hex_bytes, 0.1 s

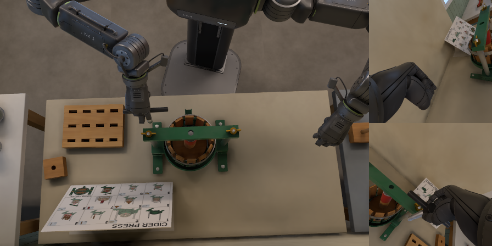R -111 879 230, 0 100 0, 5 0 -100, 20, tips 14 28 105, 19 59 105, 2 60 104, -8 34 56, -18 33 50. L 383 906 155, -5 100 -8, 55 10 83, 0, tips 18 -37 67, 15 -40 105, 5 -37 62, -8 -34 55, -19 -32 50. Base. Camera 2048, 0 98 21, 100 0 0

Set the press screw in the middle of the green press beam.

9228747728037FA81DF15800800800800800800800800800800800800800800800800800800800800800FFF800800800800800800800800800800800800800800800800800800
